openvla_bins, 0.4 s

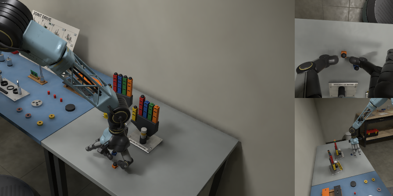R -134 264 1312, -9 79 60, -79 -42 44, 28, tips 0 -27 158, 30 124 157, 0 25 160, -30 125 157. Base. Camera 1022, 7 -81 -58

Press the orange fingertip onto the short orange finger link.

128 129 129 128 128 128 47 128 128 128 128 128 128 128 128 128 128 128 128 128 128 128
